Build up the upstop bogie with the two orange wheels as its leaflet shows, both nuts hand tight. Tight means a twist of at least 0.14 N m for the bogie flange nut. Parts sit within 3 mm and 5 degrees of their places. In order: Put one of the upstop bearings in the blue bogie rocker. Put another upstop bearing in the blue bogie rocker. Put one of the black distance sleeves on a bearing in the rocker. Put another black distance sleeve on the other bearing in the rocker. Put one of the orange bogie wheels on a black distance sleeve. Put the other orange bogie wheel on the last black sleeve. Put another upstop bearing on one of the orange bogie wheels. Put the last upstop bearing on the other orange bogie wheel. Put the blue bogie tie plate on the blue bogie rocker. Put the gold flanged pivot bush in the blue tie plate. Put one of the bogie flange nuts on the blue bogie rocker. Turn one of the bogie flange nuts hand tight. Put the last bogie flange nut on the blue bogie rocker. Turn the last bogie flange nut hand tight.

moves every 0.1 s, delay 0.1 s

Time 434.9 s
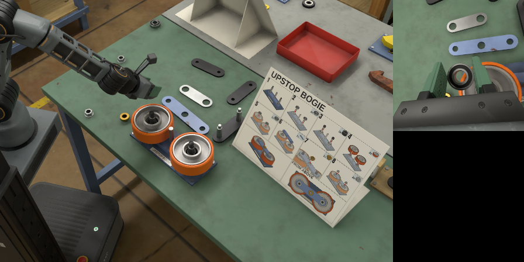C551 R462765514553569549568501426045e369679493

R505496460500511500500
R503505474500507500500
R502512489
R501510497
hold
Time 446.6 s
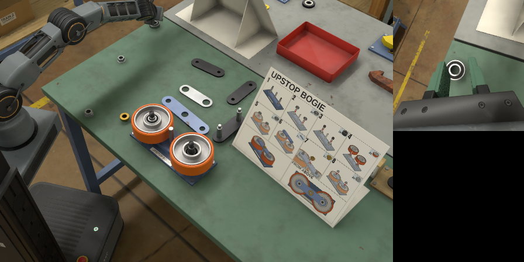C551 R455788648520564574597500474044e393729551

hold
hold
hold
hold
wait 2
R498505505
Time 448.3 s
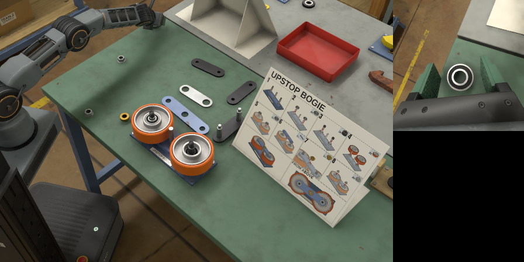C551 R453799654520564574597500474069e393739554

R500500500
R500500500500500500500
hold
hold
hold
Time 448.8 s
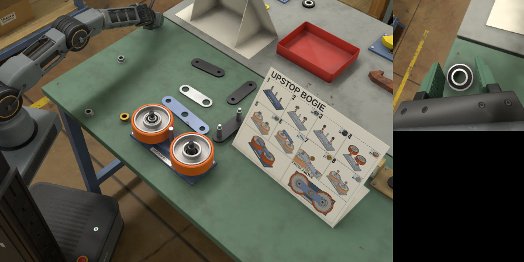C551 R453799654520564574597500474045e393739554

hold
hold
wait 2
R500490499
R501480496
R503472485500501500500
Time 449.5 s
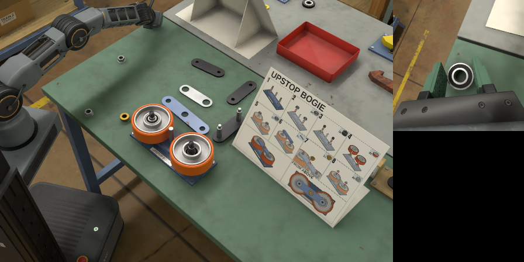C551 R453793652520564574597500474045e392735554

R506473473500502500500
R509479460500503500500
R511488451500504500500
R512491447500504500500
R512491447500505500500
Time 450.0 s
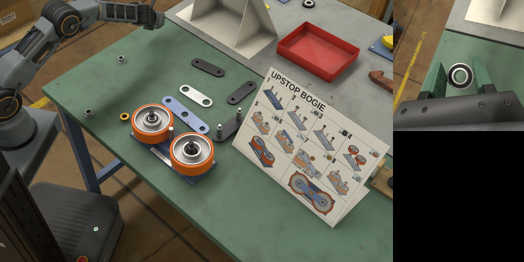C551 R459784628525564572594500467045e392713542

R512492447500505500500
R512492447500505500500
R513492446500506501500
R513492446500506501500
R512492446500506500500
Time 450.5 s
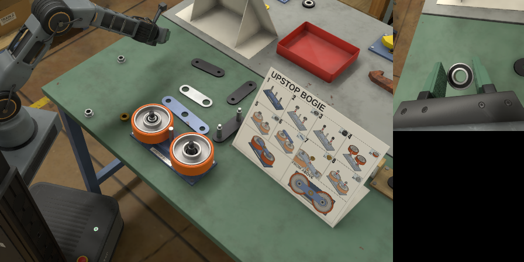C551 R465780601532564570591500458045e392700527

R512492448500507500500
R513492447500507500500
R513492447500507500500
R513492447500508500500
R513492447499508500500
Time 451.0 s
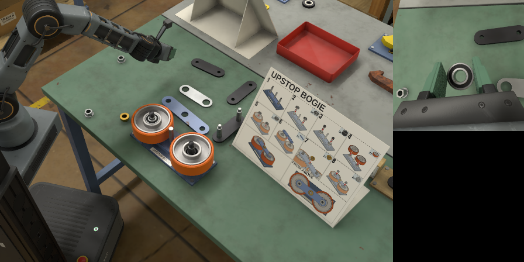C551 R472776572541564565584500446045e389692513

R513492447499508500500
R513492447500508500500
R513492447500508500500
R513492447500509500500
R513491447500509500500
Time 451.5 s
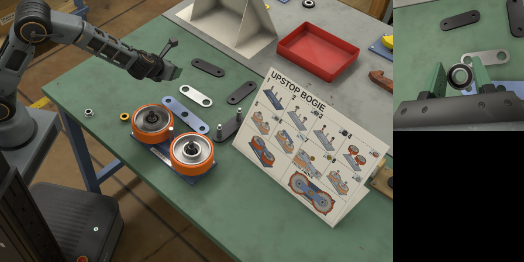C551 R479771542551564558575500434045e387688502

R513492447500509500500
R513492447500509500500
R513492447499509500500
R512492447499509500500
R512492447500509500500
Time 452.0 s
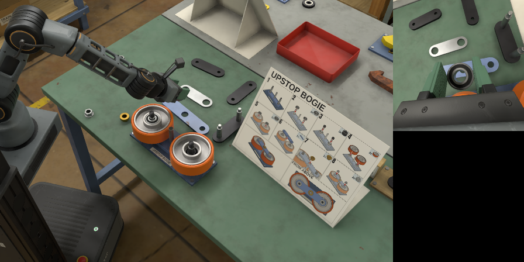C551 R487766510560564547561500421045e386687492

R513492447500508500500
R513492447500508500500
R513492447500508500500
R512492448500508500500
R511496451500508500500
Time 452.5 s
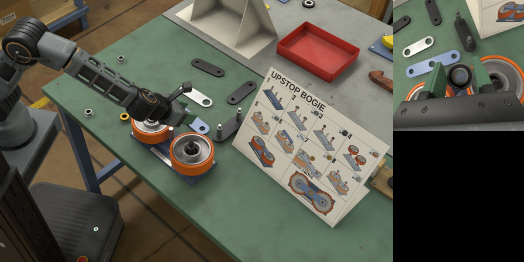C551 R493762483566564539550500414045e388689483

R510501457499507500500
R507509472
R503514488500502500500
R501509497
R500503500
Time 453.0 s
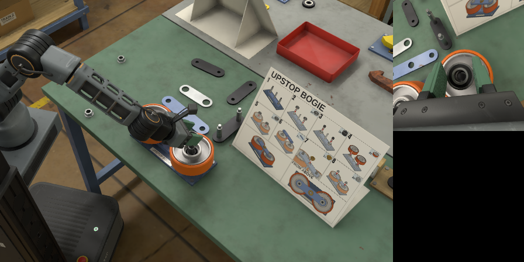C551 R496767469569565534544500410045e392693477

hold
hold
R499501501
R499503501
R500504501
R500505501
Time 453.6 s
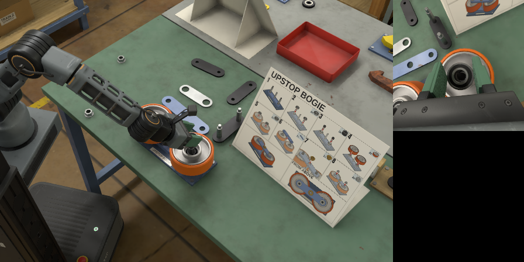C551 R496768470568565534544500410045e392694477

R500505500
R500505500
R500505500
R500505500
R500505500
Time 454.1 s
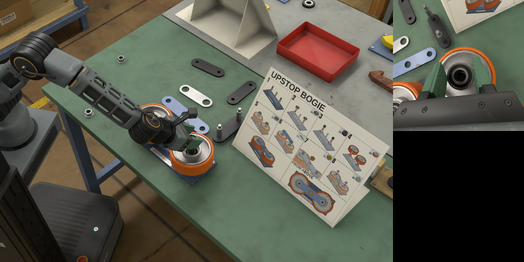C551 R496771470568565534544500410045e393695477

R500504500
R499504500
R499505500
R500505500
R500505500
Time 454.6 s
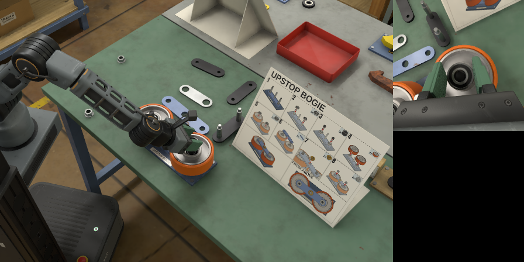C551 R496774470568565534544500410045e394696477

R500505500500500499500
R500505500
R500506500
R501506500
R501504500
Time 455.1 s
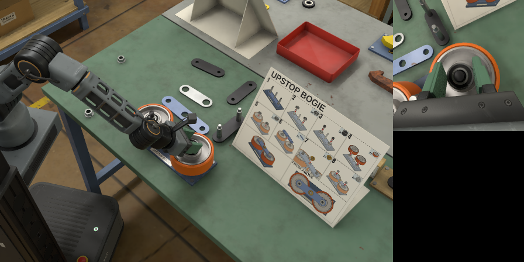C551 R496777470569564534544500410045e395697476

R501504500
R501505500
R501505500
R501507500
R501506500
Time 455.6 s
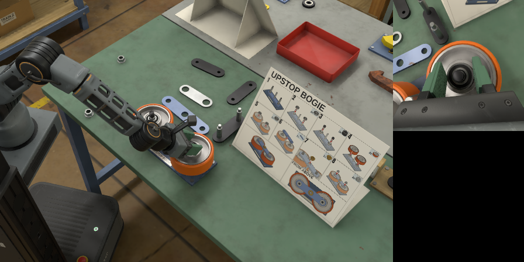C551 R496779470569564534544500410045e396698476

R501506500
R501508500
R501500500500500500500
R501500500500500501500
hold
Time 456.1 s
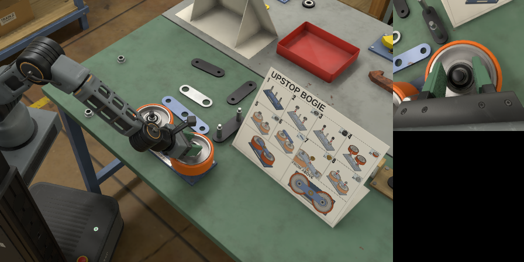C551 R496779470569564533544499410045e396698476

hold
hold
hold
R501501500501500500516
hold
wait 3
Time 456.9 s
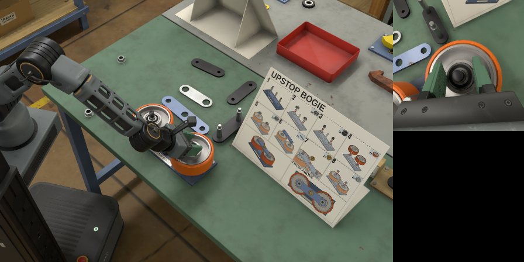C551 R496779470569564534544500410053e396698476

hold
hold
hold
R495493498
R491484497500501500500
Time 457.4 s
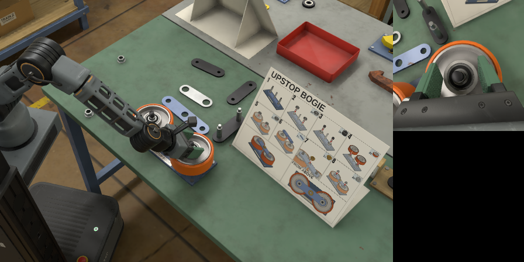C551 R495778469569564534544500410061e396697476

R488477497500505500500
R488477501500510500500
R491483516500514501500
R494491531501515502509
R497496536502516502500
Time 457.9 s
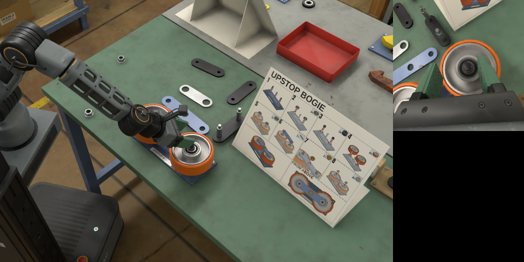C551 R490769478574565519523502403061e386688483

R498499535502517503500
R498501533502517503500
R498501531501517502500
R499500529501517502500
R499501529501517502500
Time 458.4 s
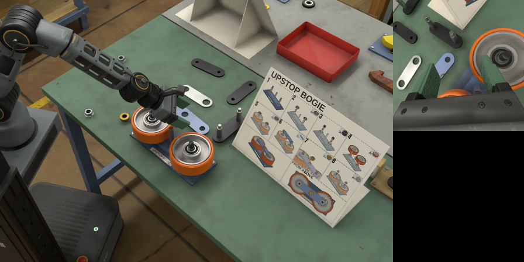C551 R489768494574567498493505400070e383685494

R499501529501517501500
R498502528502516501500
R499504526502516502500
R499507524501517502500
R498511524500517502500
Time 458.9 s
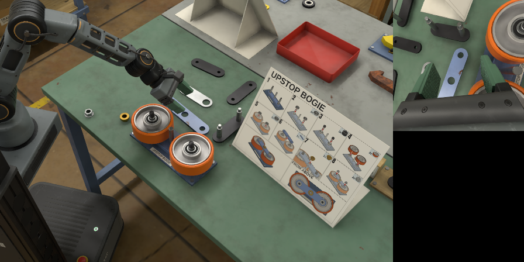C551 R488771510567570475458508410070e386688504

R498515524500517503500
R498520525500516504500
R499525524500516504500
R500529518499515504500
R501530509498513504500
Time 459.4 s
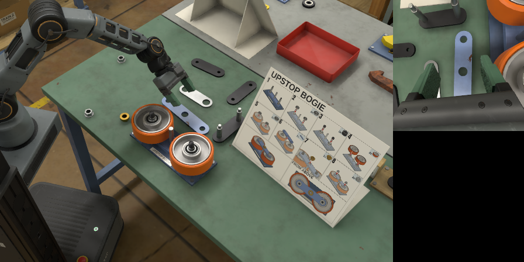C551 R487783521553573457434504425070e396698516

R502525502499509503500
R502518498499506502500
R501509497
R500503499
hold
